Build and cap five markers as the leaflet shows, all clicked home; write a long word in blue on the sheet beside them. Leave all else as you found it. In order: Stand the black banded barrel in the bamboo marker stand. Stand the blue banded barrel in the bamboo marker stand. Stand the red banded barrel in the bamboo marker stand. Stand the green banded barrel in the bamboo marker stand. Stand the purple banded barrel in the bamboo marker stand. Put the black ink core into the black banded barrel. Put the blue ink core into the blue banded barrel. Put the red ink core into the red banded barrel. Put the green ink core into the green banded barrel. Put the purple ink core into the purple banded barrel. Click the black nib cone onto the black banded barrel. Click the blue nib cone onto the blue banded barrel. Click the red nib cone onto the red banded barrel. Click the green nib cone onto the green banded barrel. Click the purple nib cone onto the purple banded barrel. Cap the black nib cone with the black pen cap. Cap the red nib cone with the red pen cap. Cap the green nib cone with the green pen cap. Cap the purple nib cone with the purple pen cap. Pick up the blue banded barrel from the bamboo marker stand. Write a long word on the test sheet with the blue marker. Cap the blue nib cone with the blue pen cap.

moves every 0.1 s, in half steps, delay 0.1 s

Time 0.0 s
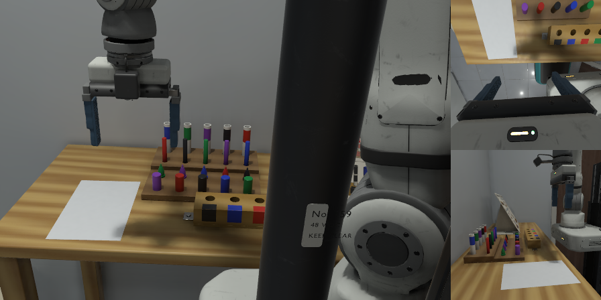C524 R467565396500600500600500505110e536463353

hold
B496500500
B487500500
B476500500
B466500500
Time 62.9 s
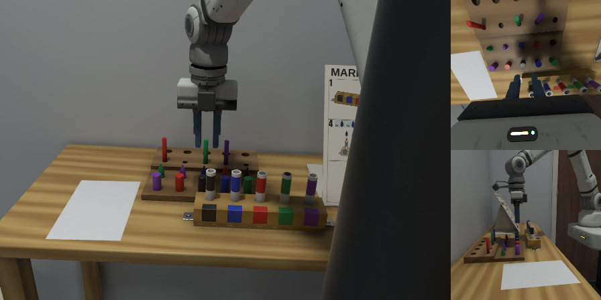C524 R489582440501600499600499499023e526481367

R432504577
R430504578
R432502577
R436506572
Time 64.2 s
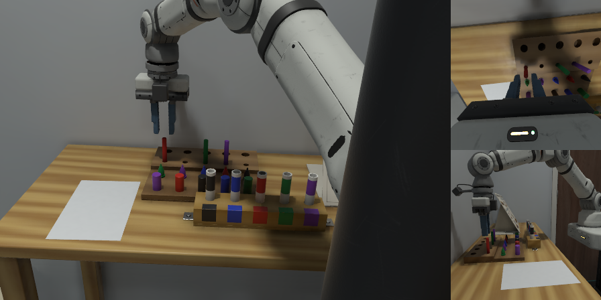C524 R467588464500600500600500499023e511507387

R501512498
R501524498
R500530500
R500524500
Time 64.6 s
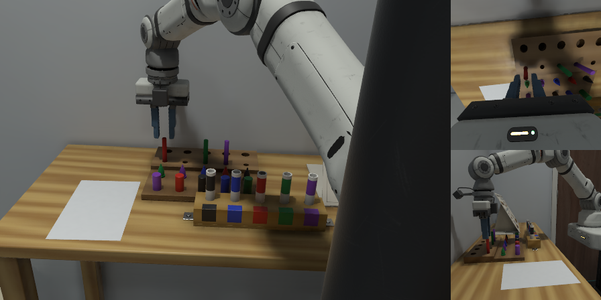C524 R467592464500600500600500499023e511507387

R500514500
hold
hold
R500498500500500500477
hold
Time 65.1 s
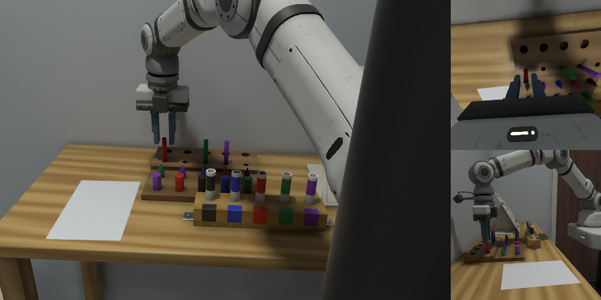C524 R467594464500600500600500499023e511508388

hold
hold
hold
hold
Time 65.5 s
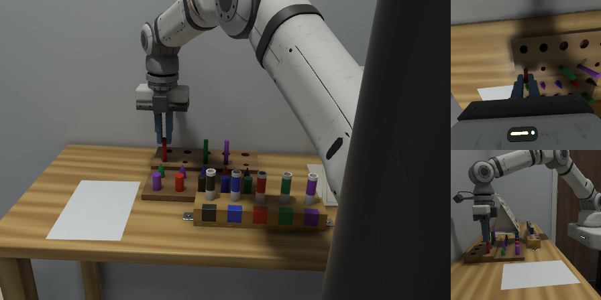C524 R467594464500600500600500499009e511508388

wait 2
R500474500
R504450495
R527442474
R555450452
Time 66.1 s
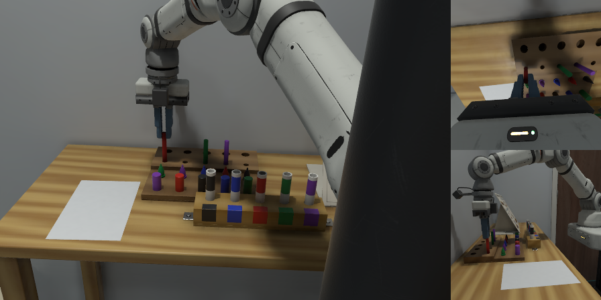C524 R468588463500600500600500499009e513503384

R572454440
R576460435
R577464433
R579464434
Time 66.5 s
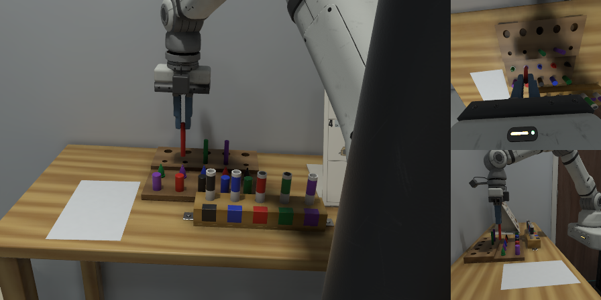C524 R481579452500600500600500499009e521489375

R579464434
R577466433
R577466433
R579464434
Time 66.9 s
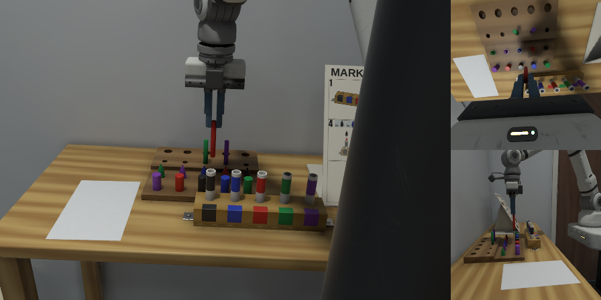C524 R498572438500600500600500499009e532475361

R579464434
R576468437
R558486449
R538506467
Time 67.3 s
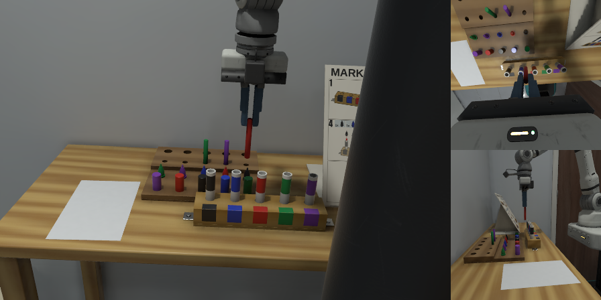C524 R515565424500600500600500499009e542467345

R518514486
R506510496
R500504500
hold
